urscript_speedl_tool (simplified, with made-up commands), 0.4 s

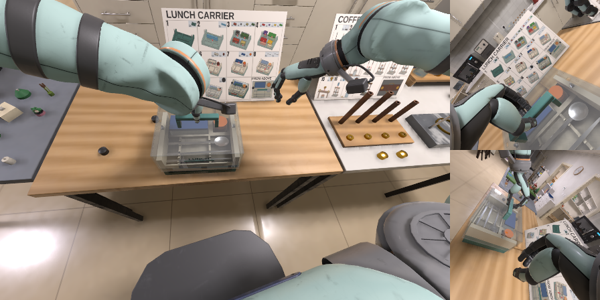R 172 296 331, 0 100 0, -90 0 44, 13, tips 12 26 104, 18 52 105, 3 52 105. L -51 327 291, -1 100 0, 6 0 -100, 10, tips 13 -26 104, 18 -49 105, 3 -49 105. Base. Camera 508, 5 86 50, 100 -6 0

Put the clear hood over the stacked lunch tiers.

right: speedl(in_tool([0.000, 0.000, 0.000, 0.00, 0.00, 0.00]), a=5)
right: rq_move(215)
right: set_thumb([0.000, 0.000, 0.000])
right: set_index([0.000, 0.000, 0.000])
right: set_middle([0.000, 0.000, 0.000])
left: speedl(in_tool([0.001, 0.001, 0.023, 0.00, 0.00, 0.00]), a=5)
left: rq_move(255)
left: set_thumb([0.000, 0.000, 0.000])
left: set_index([0.000, 0.000, 0.000])
left: set_middle([0.000, 0.000, 0.000])
set_base([0.000, 0.000, 0.000])
